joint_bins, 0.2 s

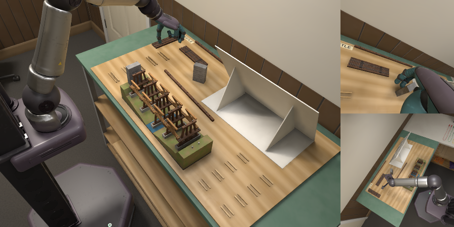R joints 2 28 22 87 -49 47 68, 633 73 176, -1 -2 -100, 90 -44 0, 71, tips 15 4 124, 24 89 125, 6 90 126, -10 40 66, -21 39 59. Torso joints 600. Base. Camera 28 -783 861, 39 55 -74, 81 -58 0

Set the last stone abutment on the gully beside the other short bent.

128 141 116 113 125 139 150 189 128 128 128 128 128 128 128 128 128 128 128 128 128 128 128 128 128 128 128
